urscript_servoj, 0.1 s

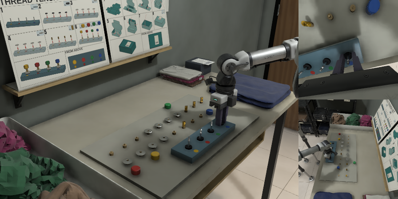R joints 79 96 -102 133 -94 76 -131, 577 -83 52, 1 0 -100, 9 -100 0, 23. Torso joints 648. Base. Camera -42 793 597, 70 -59 -40, -64 -77 0
servoj([1.3811, 1.6773, -1.7850, 2.3274, -1.6458, 1.3351, -2.2909])
rq_move(202)
set_torso([0.648])
set_base([0.000, 0.000, 0.0000])

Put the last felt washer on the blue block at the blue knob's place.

servoj([1.3810, 1.6765, -1.7871, 2.3274, -1.6490, 1.3336, -2.2908])
rq_move(179)
